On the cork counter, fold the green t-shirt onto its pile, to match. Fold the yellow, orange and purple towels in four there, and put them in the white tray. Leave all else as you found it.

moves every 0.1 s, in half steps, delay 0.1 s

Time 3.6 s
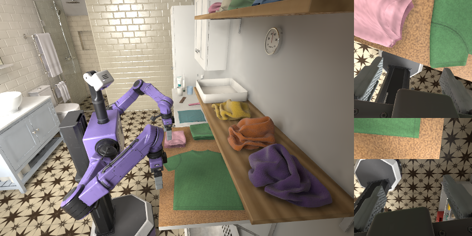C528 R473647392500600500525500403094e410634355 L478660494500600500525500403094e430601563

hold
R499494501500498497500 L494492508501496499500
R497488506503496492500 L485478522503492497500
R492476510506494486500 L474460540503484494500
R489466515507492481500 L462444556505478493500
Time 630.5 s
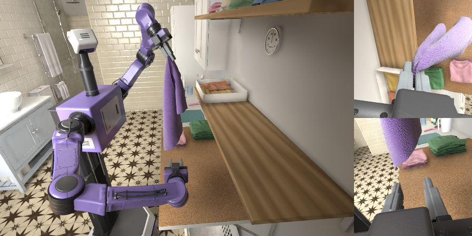C528 R493642412497520598600500503036e415608342 L493539464551584483421554530007e449544538

L497498500518536490500
L497498500518536490500
L497498500518536490500
L499498499515536489500
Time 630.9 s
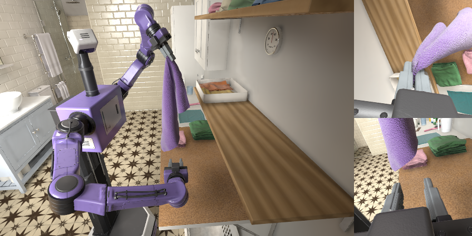C528 R493642412497520598600500503036e415608342 L493539464552583481432554549007e449544540

L499498499515536489500
L499500499516536488500
L497498500518534490500
L496498498518534490500
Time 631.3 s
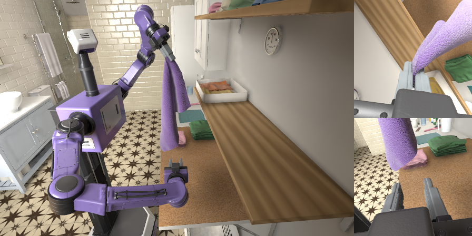C528 R493642412497521598600500503036e415608342 L492539464553581477451552570007e449545542

L496498498518534490500
L497500497518534487500
L499498499519534485500
L500498500519532485500
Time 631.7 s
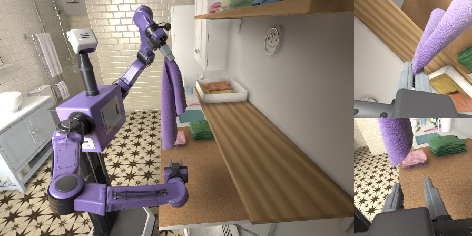C528 R493642412497520598600500503036e415608342 L492538463554580475471546584007e449545543

L500498500519532485500
L499498499518532487500
L497498500518534487500
L497498500519534485500
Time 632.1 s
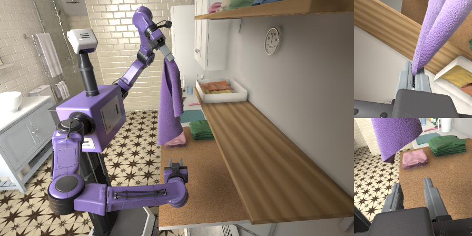C528 R493642412497520598600500503036e415608342 L492538463556579473492537592007e449545544

L497498500519534485500
L499498499519532485500
L499498499519532485500
L499500499521532487500
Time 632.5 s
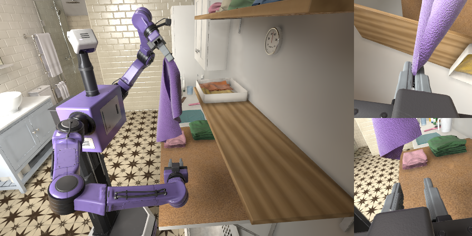C528 R493642412497521598600500503036e415608342 L492538463557577471512527596007e448545546

L499498499521534487500
L499498499518532487500
L497498500518532487500e505508506
L497500500519532485500
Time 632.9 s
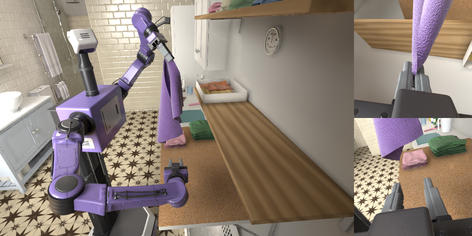C528 R493642412497520598600500503036e415608342 L491538463557576469535512593007e448545547

L499500499519534485500
L499500499519532485500
L497498497516528488500
L497498500513522491500
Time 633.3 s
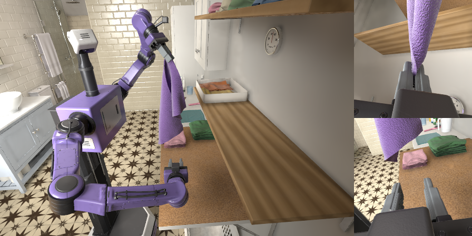C528 R493642412497520598600500503036e415608342 L491538462557575467551499586007e449546548

hold
hold
hold
hold
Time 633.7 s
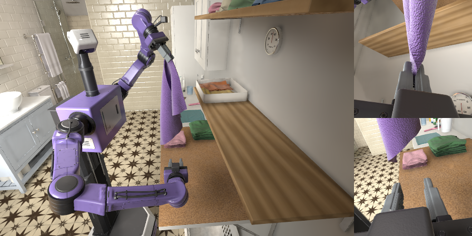C528 R493642412497520598600500503036e415608342 L491538462557574466557494582007e449546548

hold
hold
hold
hold
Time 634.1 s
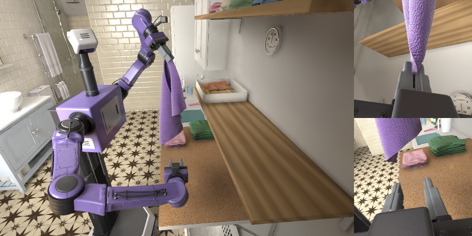C528 R493642412497520598600500503036e415608342 L491538462557574466557494582007e449546548

hold
hold
hold
hold
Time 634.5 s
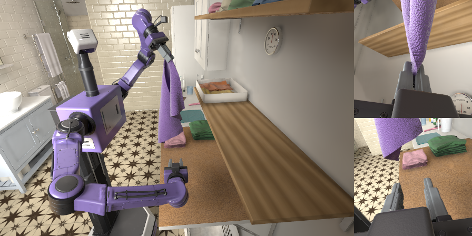C528 R493642412497520598600500503036e415608342 L491538462557574466557494582007e449546548

hold
hold
hold
hold
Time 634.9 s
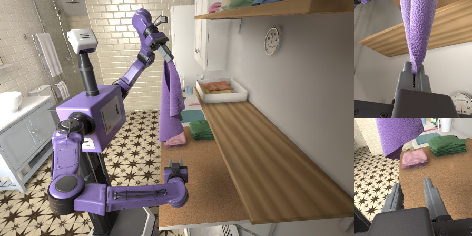C528 R493642412497520598600500503036e415608342 L491538462557574466557494582007e449546548

hold
hold
hold
hold
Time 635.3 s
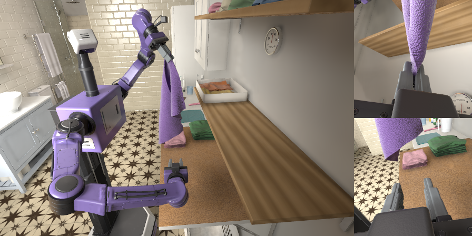C528 R493642412497520598600500503036e415608342 L491538462557574466557494582007e449546548

hold
hold
hold
hold
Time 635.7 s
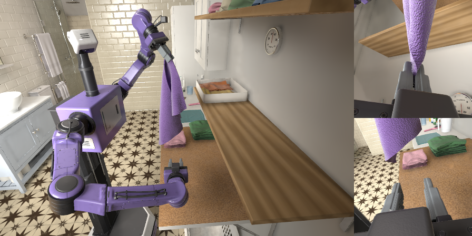C528 R493642412497520598600500503036e415608342 L491538462557574466557494582007e449546548

hold
hold
hold
hold
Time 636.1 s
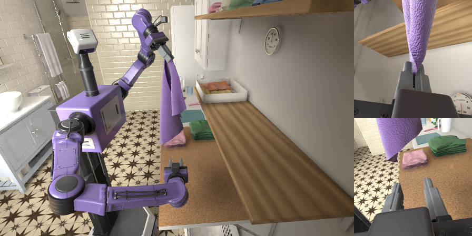C528 R493642412497520598600500503036e415608342 L491538462557574466557494582007e449546548

hold
hold
hold
hold
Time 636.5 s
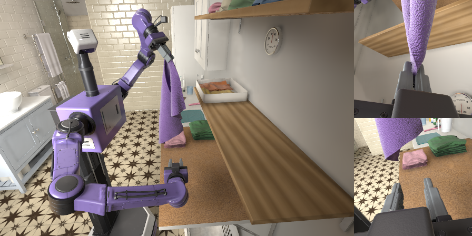C528 R493642412497520598600500503036e415608342 L491538462557574466557494582007e449546548

hold
hold
hold
hold
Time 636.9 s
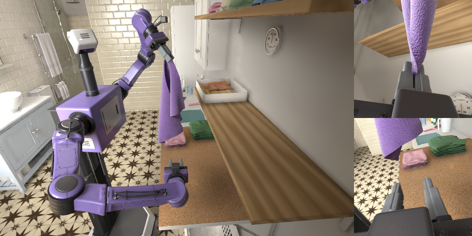C528 R493642412497520598600500503036e415608342 L491538462557574466557494582007e449546548

hold
hold
hold
hold
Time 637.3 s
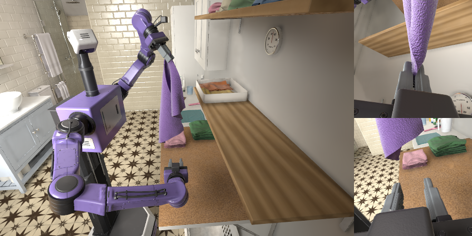C528 R493642412497520598600500503036e415608342 L491538462557574466557494582007e449546548

hold
hold
hold
hold
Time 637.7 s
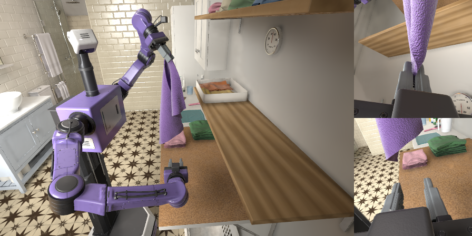C528 R493642412497520598600500503036e415608342 L491538462557574466557494582007e449546548

hold
hold
hold
hold
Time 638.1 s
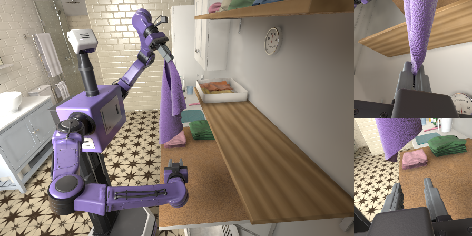C528 R493642412497520598600500503036e415608342 L491538462557574466557494582007e449546548

hold
hold
hold
hold
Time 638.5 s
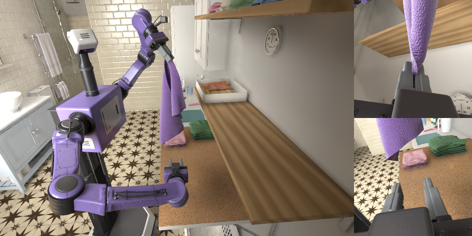C528 R493642412497520598600500503036e415608342 L491538462557574466557494582007e449546548

hold
hold
hold
hold
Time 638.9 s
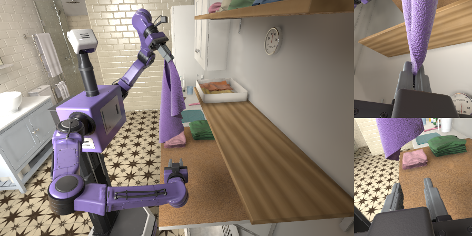C528 R493642412497520598600500503036e415608342 L491538462557574466557494582007e449546548

hold
hold
hold
hold
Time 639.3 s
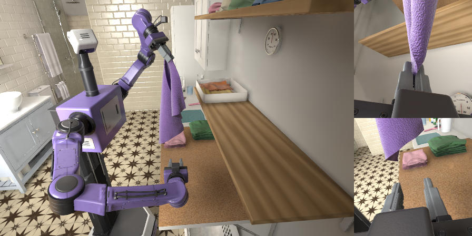C528 R493642412497520598600500503036e415608342 L491538462557574466557494582007e449546548

hold
hold
hold
hold
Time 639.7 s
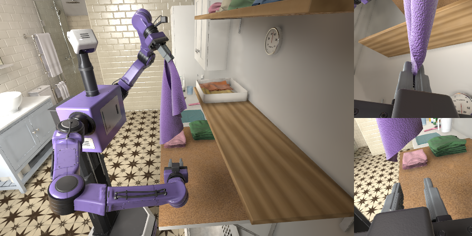C528 R493642412497520598600500503036e415608342 L491538462557574466557494582007e449546548

hold
hold
hold
hold
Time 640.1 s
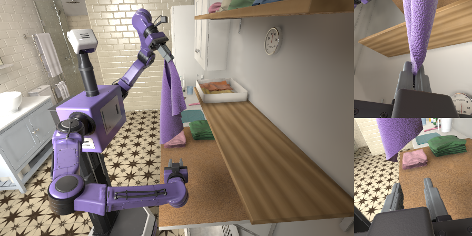C528 R493642412497520598600500503036e415608342 L491538462557574466557494582007e449546548

hold
hold
hold
hold
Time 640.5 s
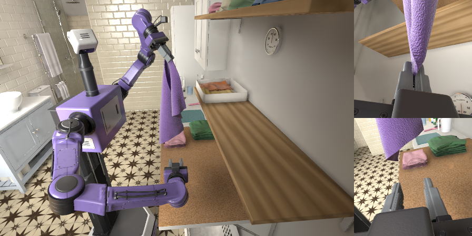C528 R493642412497520598600500503036e415608342 L491538462557574466557494582007e449546548

hold
hold
hold
hold
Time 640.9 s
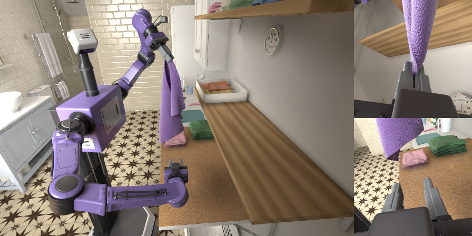C528 R493642412497520598600500503036e415608342 L491538462557574466557494582007e449546548

hold
hold
hold
hold
